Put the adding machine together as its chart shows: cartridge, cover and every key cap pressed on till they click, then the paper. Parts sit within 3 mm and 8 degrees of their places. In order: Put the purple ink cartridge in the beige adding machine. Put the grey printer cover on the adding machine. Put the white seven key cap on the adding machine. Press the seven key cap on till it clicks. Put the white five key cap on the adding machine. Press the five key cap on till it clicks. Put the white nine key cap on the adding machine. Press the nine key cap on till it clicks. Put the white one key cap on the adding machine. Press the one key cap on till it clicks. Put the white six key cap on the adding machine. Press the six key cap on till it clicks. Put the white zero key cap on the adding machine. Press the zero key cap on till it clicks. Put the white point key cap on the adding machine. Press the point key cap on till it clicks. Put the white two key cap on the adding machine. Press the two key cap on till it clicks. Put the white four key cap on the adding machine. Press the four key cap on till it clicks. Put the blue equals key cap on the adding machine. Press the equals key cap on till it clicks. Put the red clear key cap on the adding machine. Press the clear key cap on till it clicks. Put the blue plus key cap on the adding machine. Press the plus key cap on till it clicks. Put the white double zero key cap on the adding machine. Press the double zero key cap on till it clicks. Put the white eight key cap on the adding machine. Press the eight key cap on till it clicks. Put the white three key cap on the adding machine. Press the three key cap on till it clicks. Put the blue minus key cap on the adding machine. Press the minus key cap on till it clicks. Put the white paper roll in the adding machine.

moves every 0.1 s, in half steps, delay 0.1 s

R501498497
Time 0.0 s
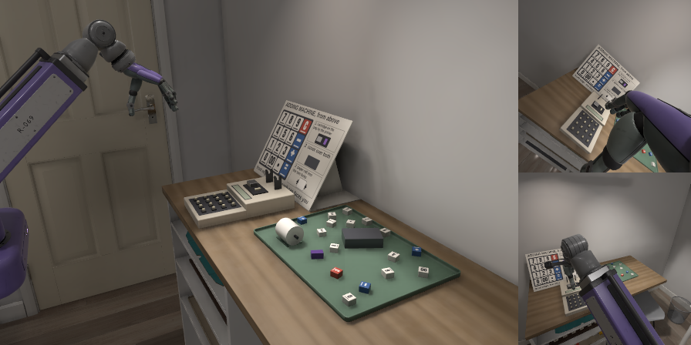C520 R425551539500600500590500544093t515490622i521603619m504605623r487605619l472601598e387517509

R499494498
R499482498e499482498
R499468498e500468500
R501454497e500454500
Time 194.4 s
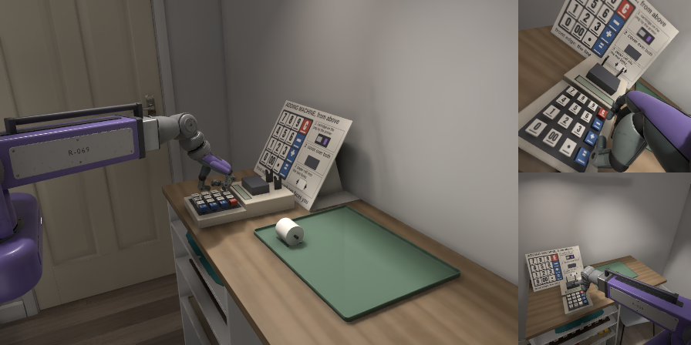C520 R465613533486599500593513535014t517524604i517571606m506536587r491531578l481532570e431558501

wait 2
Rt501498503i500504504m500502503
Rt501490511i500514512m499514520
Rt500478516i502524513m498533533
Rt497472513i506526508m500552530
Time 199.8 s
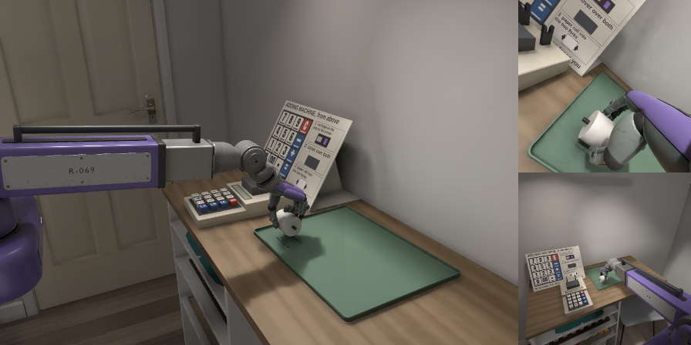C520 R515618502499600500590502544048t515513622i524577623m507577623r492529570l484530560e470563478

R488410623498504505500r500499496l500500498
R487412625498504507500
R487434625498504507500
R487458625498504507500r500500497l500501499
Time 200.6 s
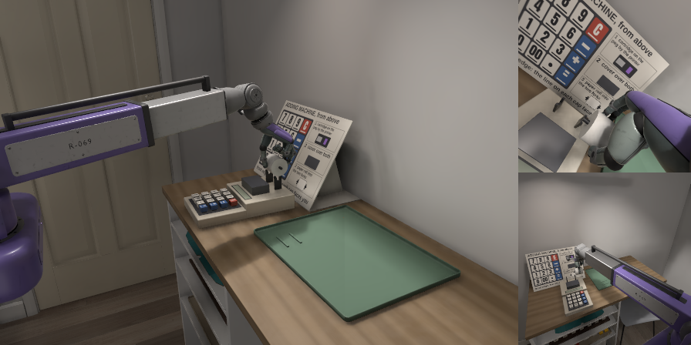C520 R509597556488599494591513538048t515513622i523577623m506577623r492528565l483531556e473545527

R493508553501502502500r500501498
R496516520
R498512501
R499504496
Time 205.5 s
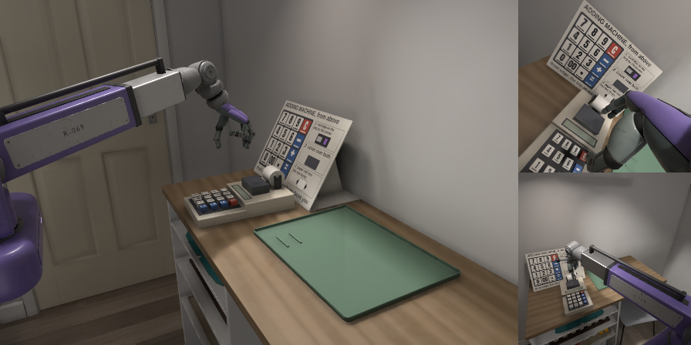C520 R478583552487599496592514538070t515505622i523590623m506590623r492532578l482532570e445533520

done
